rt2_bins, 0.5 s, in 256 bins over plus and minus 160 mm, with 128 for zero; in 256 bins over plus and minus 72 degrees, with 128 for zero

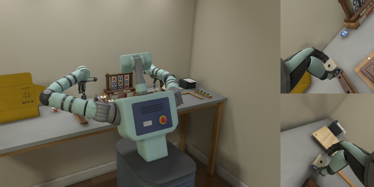R 703 -481 862, 0 0 -100, 1 -100 0, 52, tips 12 7 105, 18 72 106, 3 72 105. L 557 222 951, -1 0 -100, -100 0 1, 33, tips 14 -16 104, 18 -62 106, 4 -61 106. Base. Camera -990 629 1526, 82 -46 -34, -48 -88 2

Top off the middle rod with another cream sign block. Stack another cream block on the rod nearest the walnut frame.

0 128 128 128 128 128 128 90 128 128 128 128 128 128 128 128 128 112 86 142 128 128 127 196 128 128 128 128 128 128 128 128 128 128 128 128
